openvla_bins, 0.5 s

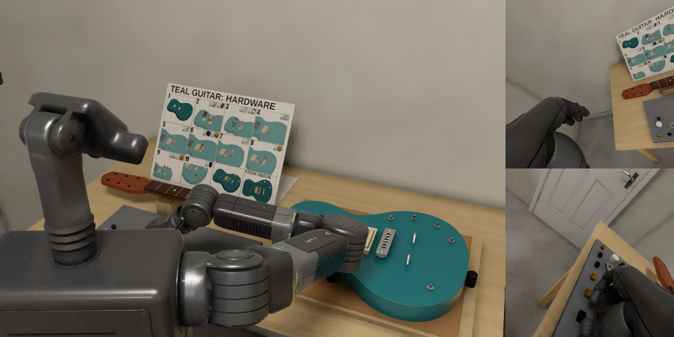R -225 219 1215, -7 84 54, -91 -28 31, 11, tips 18 29 106, 18 65 108, 6 44 74, -10 40 66, -21 39 60. L -520 -151 981, 3 86 51, -1 51 -86, 96, tips 15 12 123, 21 -106 124, 4 -106 125, -13 -107 122, -28 -104 102. Base. Camera 817, -2 -86 -51

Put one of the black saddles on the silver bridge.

129 131 129 130 126 128 29 128 128 128 128 128 128 128 128 128 128 128 128 128 128 128 128 128 128 128 128 128 255 128 128 128 128 128 128 128 128 128 128 128 128 128 128 128 128 128 128
